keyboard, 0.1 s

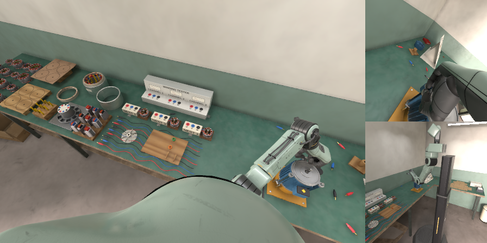R 591 745 310, 3 100 -2, 95 -4 -31, 6, tips 22 38 128, 24 74 130, 8 52 89, -13 48 80. Base. Head 19 54. Camera 923, 0 81 58, 100 0 0

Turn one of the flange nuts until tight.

> x4 thumb 0 3 0 index 0 -4 0
